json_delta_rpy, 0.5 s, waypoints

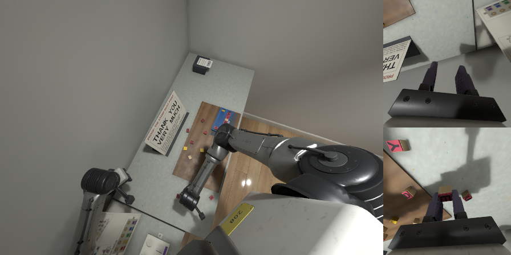R 156 15 82, -1 0 -100, -13 99 0, 23. L 400 190 298, 0 0 -100, 0 100 0, 40. Base. Head -40 69. Camera 203 -36 965, 28 -23 -93, -64 -77 0

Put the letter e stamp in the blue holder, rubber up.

{"right": {"position": {"x": 87.7, "y": -165.8, "z": 13.1}, "rotation": {"roll": -2.7, "pitch": 2.0, "yaw": -26.8}, "grip": 0.00}, "left": {"position": {"x": 0.1, "y": -0.2, "z": -0.2}, "rotation": {"roll": 0.0, "pitch": 0.1, "yaw": 0.0}}, "base": {"forward": 0.0, "left": 0.1, "turn_left": 0.0}}
